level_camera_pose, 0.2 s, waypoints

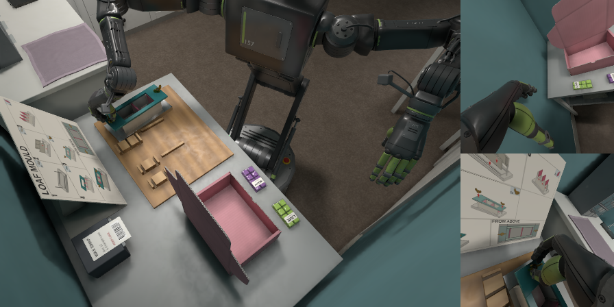R -404 833 653, -1 100 -1, -98 -1 19, 15, tips 11 31 124, 24 61 125, 7 61 125, -10 41 64, -22 40 58. L 406 653 392, 0 100 0, 45 0 89, 96, tips 15 12 123, 21 -106 124, 4 -106 125, -13 -107 122, -28 -104 102. Base. Camera 942, 2 85 53, 100 -3 0
R399708413499600499402499519015t500500500i500500500m500500500r500500500l500500500 L601663348500600500545500589096t500500500i500500500m500500500r500500500l500500500 B500500500

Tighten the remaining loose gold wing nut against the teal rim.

R399708413500600499401499488020t504499500i500503501m499503500r500500501l500500501
